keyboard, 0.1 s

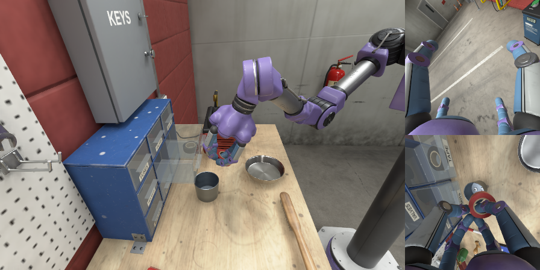R 20 386 493, -38 92 7, 41 24 -88, 17, tips 0 -19 177, 22 -1 178, 0 17 176, -8 0 171. L 988 -36 -186, -6 50 -86, -100 -1 6, 195, tips 0 110 179, 110 0 179, 0 -110 179, -110 0 179. Camera 574, -4 52 85, 100 7 0

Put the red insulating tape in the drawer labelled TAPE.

R> a12 r13 w19 k2 e7 j2 x15
